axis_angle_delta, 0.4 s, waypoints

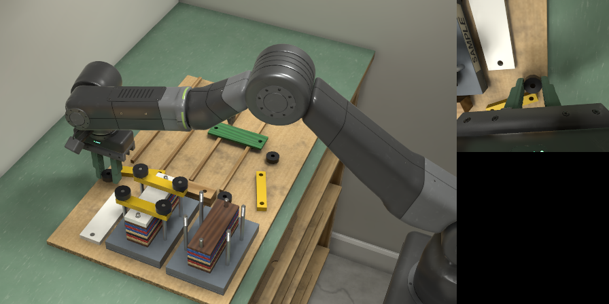R 770 77 38, 0 0 -100, 100 2 0, 28. Base. Camera 153 911 1008, 29 -69 -66, -91 -41 3

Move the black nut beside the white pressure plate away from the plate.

position: 0.0 0.0 -0.2; rotation: -0.35 -0.15 -0.93 0.3; gripper: 1.7
base: 0.0 0.0 0.0
